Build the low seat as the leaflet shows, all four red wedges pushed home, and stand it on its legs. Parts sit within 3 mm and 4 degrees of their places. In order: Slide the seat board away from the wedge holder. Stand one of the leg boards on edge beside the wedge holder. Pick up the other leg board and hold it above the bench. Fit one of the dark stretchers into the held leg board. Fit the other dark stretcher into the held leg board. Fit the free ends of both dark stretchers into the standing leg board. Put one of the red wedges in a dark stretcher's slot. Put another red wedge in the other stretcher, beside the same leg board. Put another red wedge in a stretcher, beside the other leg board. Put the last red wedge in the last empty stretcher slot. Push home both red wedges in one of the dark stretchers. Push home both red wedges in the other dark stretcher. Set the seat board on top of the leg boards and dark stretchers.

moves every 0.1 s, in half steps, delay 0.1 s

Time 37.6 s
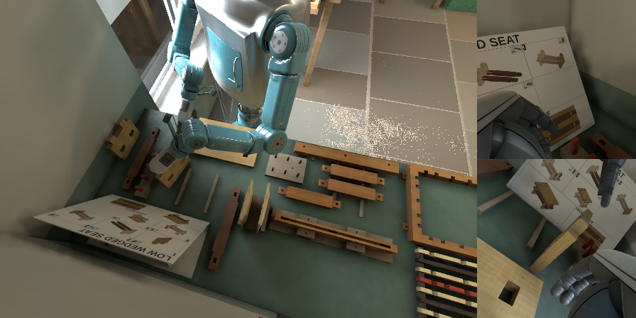C564 R439697384497600493454492412060t515509625i521584626m504584625e422675472 L421670332448579534553497585067t515502625i519402626m504438615e519670353

Lm500480500
hold
hold
L484500515492514500500t500492501i500508501m500506500
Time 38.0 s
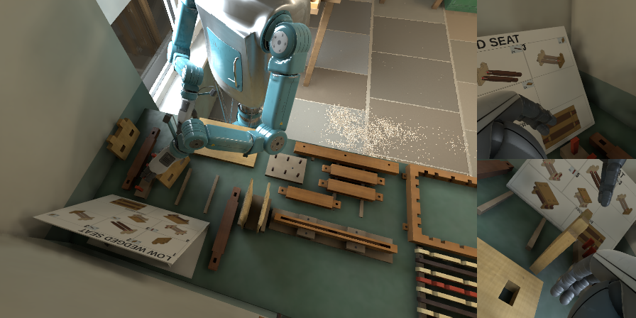C564 R439697384497600493454492412060t515509625i521584626m504584625e422675472 L421670332448579534553497585096t515512623i521394624m504398625e519670353

L466500531482526502500t500487501i500513501m500513500
L459500539479532502500t500485501i500514501m500513500
L459498539477532501500t500488500i500512500m500512500
L459498539477532501500t500488500i500512500m500512500
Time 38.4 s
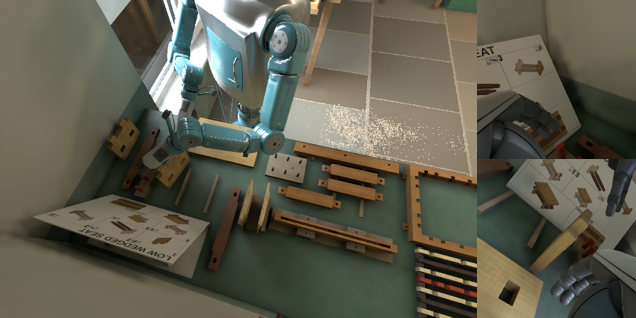C564 R439697384497600493454492412060t515509625i521584626m504584625e422675472 L415670337453582534565506576079t515500624i521407625m504406625e517669352

L458498540479532502500t500487500i500511500m500512500
L459500539479532502500t500487500i500512500m500512500
L459500539479532502500t500489500i500511500m500512500
L459498539479532502500t500501500i500501500m500501500
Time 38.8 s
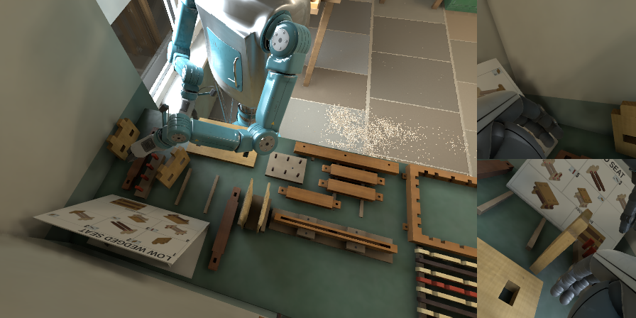C564 R439697384497600493454492412060t515509625i521584626m504584625e422675472 L408670344459586531579517559053t515487624i521419626m504418625e511666351

L459498539477532501500t500495499i500504499m500502499
L459500539477532501500t500498500i500503500m500503500
L460500542480532501500t500496500
L461500540480532501500t500499500i500501500m500500501
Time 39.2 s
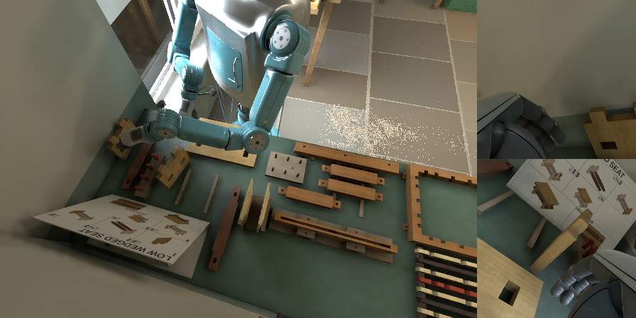C564 R439697384497600493454492412060t515509625i521584626m504584625e422675472 L398670353466591524591526531038t515480624i521427625m504425625e503662350

L461498540479532502500t500492499i500505499m500502500
L459498539479532502500t500499500i500502500m500501500
L458500540479532502500t500494499i500504499m500503499
L458500540479532502500t500503501i500497501m500501500
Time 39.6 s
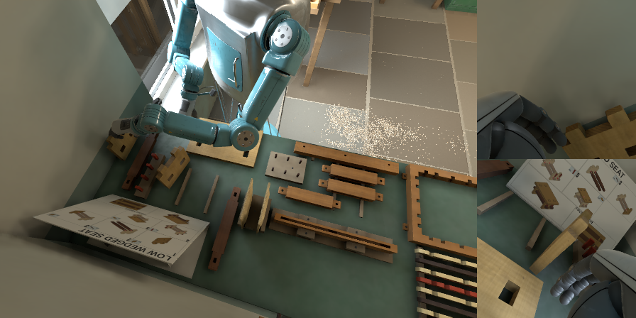C564 R439697384497600493454492412060t515509625i521584626m504584625e422675472 L391670361469593518595530507031t515476624i521431625m504428625e495657350

L455504540479532502500
L449512538483526501500m500499501
L444522533489518501500i500499500m500499500
L451524521494508500500
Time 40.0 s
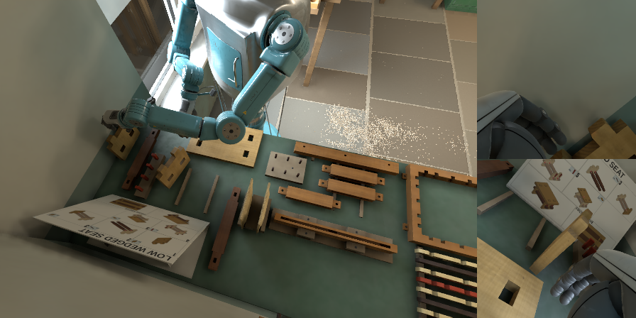C564 R439697384497600493454492412060t515509625i521584626m504584625e422675472 L380672370472596510593529478033t515477625i521429626m504429625e484651354

L465520512
L483510506
L496502502499500501500
hold
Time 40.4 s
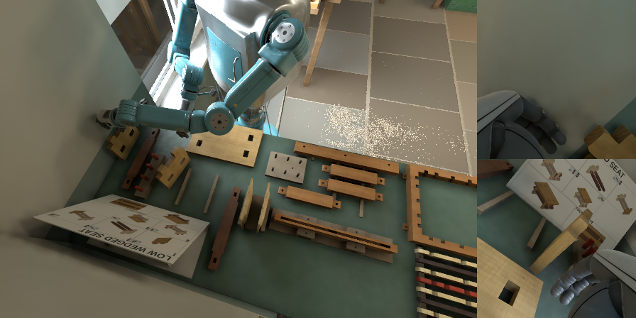C564 R439697384497600493454492412060t515509625i521584626m504584625e422675472 L372676373473596509592529474034t515478625i521429626m504428625e477647359

hold
L487518502
L479536505e485492513
L482550505e488490508
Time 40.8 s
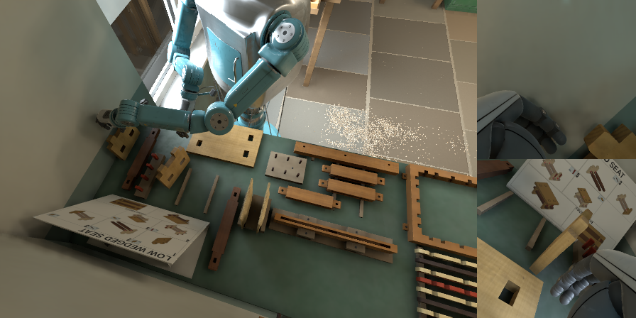C564 R439697384497600493454492412060t515509625i521584626m504584625e422675472 L371677373472596508592529474034t515478625i521429626m504428625e477647360

R500500500 L492556500e496494502
L494562500500500500500e494496503
L496560502e493494507
L497550503m500497501e491496510
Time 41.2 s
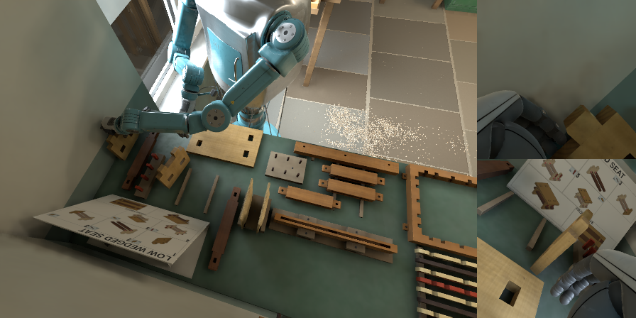C564 R439697384496600493454492411060t515509625i521584626m504584625e422676472 L369688373471595508592530474033t515478625i521429626m504431625e475646361

L496536504m499496501e491496510
L497520503e492498509
Lt500493500i500506500m500505500e493496507
hold
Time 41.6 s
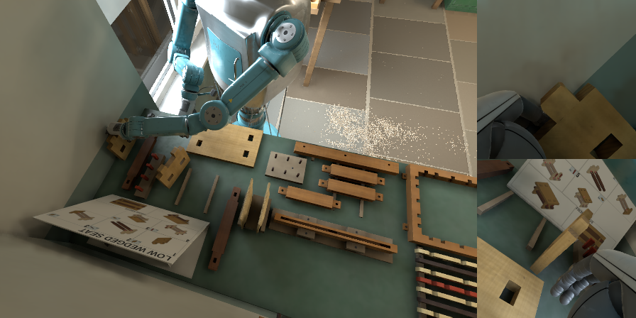C564 R439698384496600493454492412060t515509625i521584626m504584625e422676472 L369696373470595508591531474033t515478625i521429626m504430626e475646362

Lt500493500i500506500m500506500
Lt500494500i500506500m500506500
L500500503t500497500i500506500m500505500
Lt500500499i500506500m500501500
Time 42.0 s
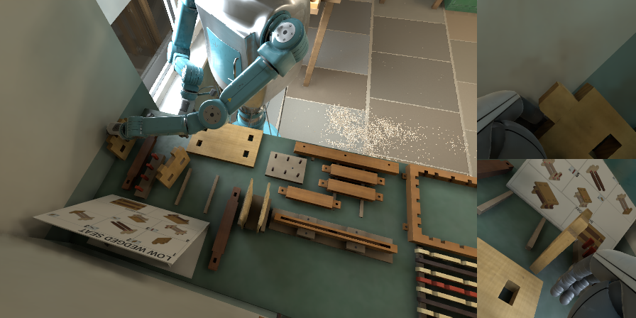C564 R439698384497600493454492412060t515509625i521584626m504584625e422676472 L368696374471595508592530474021t515471625i521435626m504436626e474646363

Lt500494498i500503499m500502499
Lt501487496i499505498m500503498
Lt502481495i499508497m500505498
Lt502482495i499510497m500506498
L501486499i500510496
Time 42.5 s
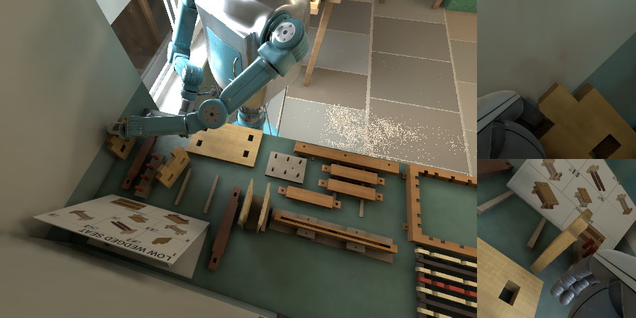C564 R439698384497600493454492412060t515509625i521584626m504584625e422676472 L368696374472596508592529474016t515469624i521438626m504438626e474646363

L508462497e511484464
L518438495e523476445
L529424491e531478439
L535424491e533482446
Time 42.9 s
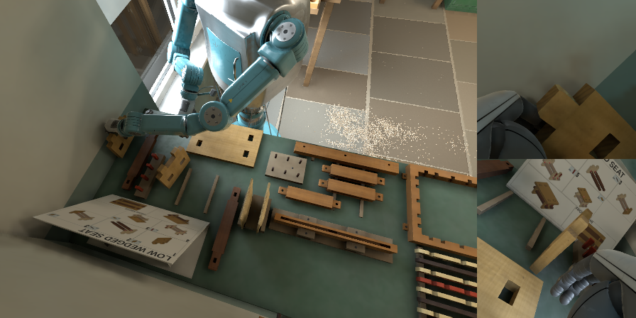C564 R439697384497600493454492412060t515509625i521584626m504584625e422675472 L370689373472596508592529474015t515469624i522439625m504438626e476643356

L532432491e529482456
L525446493e521484468
L518462495e513488480
L510478498e508492488
